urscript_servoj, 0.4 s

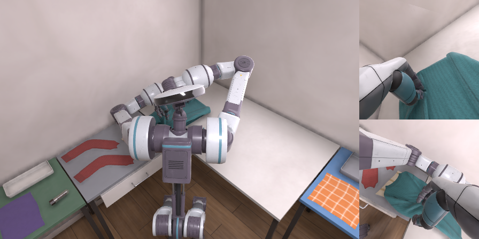R joints 143 20 -86 135 88 -75 71, 391 135 262, -14 -16 -98, 66 72 -21, 40, tips 22 27 153, 30 88 155, 6 88 154. L joints 96 35 -65 97 60 -63 14, 816 18 65, 4 -2 -100, -74 67 -4, 0, tips 21 -42 152, 28 -61 154, 6 -62 153. Torso joints 370. Base. Camera -788 -133 1292, 74 11 -66, 9 -99 -5
servoj([2.4879, 0.3493, -1.5040, 2.3616, 1.5304, -1.3101, 1.2450]) # right
rq_move(169) # right
set_thumb([0.022, 0.027, 0.153]) # right
set_index([0.030, 0.088, 0.155]) # right
set_middle([0.006, 0.088, 0.154]) # right
servoj([1.6754, 0.6025, -1.1327, 1.6873, 1.0504, -1.1032, 0.2475]) # left
rq_move(255) # left
set_thumb([0.021, -0.042, 0.152]) # left
set_index([0.028, -0.061, 0.154]) # left
set_middle([0.006, -0.062, 0.153]) # left
set_torso([0.370])
set_base([0.000, 0.000, 0.0000])

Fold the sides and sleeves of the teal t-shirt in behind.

rq_move(168) # right
set_index([0.030, 0.089, 0.155]) # right
servoj([1.6733, 0.6036, -1.1330, 1.6885, 1.0492, -1.1019, 0.2482]) # left
rq_move(145) # left
set_thumb([0.021, -0.020, 0.153]) # left
set_index([0.030, -0.093, 0.154]) # left
set_middle([0.005, -0.090, 0.154]) # left
set_base([0.000, 0.000, 0.0001])
